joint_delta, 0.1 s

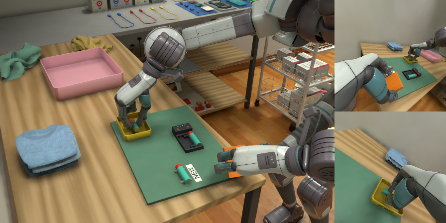R joints 98 43 -55 115 -141 98 -119, 772 -167 40, 0 -6 -100, 99 -14 0, 3, tips 22 41 153, 24 74 155, 9 56 79. L joints 90 74 -58 124 99 -38 38, 631 164 75, -20 -70 -69, -96 29 -1, 51, tips 22 -20 153, 30 -91 155, 7 -92 155. Torso joints 269. Base. Camera 1112 672 667, -40 -73 -55, -87 49 -1

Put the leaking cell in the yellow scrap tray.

R499500499500499499501497t501508498i501493498m500500500 L500500500500500500500485t505448482i500532490m500519494 B500500500
